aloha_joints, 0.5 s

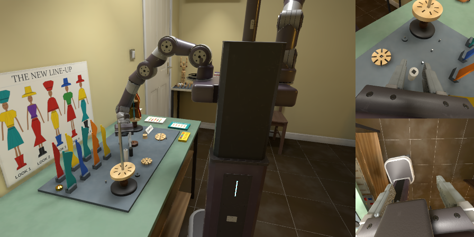R joints 21 8 24 128 0 19 -21, 304 -279 350, 0 0 -100, 0 -100 0, 94. L joints 84 76 48 30 130 -65 154, -60 545 97, -72 -27 -64, -35 94 0, 36. Torso joints 882. Base. Camera -1003 197 621, 93 8 -35, 10 -99 2
[1.475, 1.323, 0.833, 0.527, 2.277, -1.135, 2.685, 0.39, 0.359, 0.147, 0.421, 2.237, 0.002, 0.338, -0.361, 1.00, 0.882, 0.000, 0.000, 0.000]

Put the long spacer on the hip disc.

[1.477, 1.437, 0.769, 0.470, 2.275, -1.129, 2.674, 0.00, 0.357, 0.146, 0.421, 2.237, 0.000, 0.338, -0.357, 1.00, 0.882, 0.000, 0.000, 0.000]
